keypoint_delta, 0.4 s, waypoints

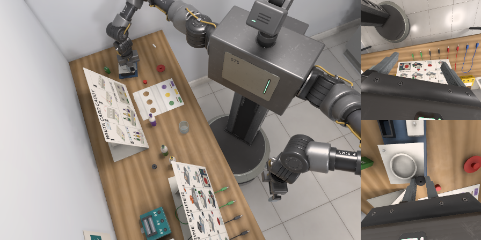R -351 1269 914, 0 100 0, 96 0 29, 24. L 264 1011 206, 0 100 0, -2 0 -100, 110. Base. Camera 1338, -5 91 42, 100 6 0

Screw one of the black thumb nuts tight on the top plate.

R500500501485500495514500504 L501500500 B500500500
